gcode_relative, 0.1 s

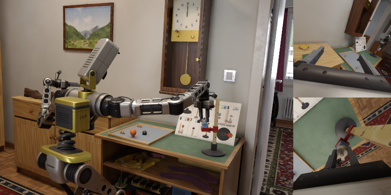R 472 -534 203, 5 -9 -99, -25 -97 8, 33. L 325 417 326, 83 -56 -7, -56 -83 4, 110. Base. Camera -973 -1100 570, 81 56 -16, 57 -82 4

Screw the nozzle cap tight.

T1 G91 G1 X0.5 Y0.2 Z-0.1 A0.1 B0.1 C0.0 S72.6
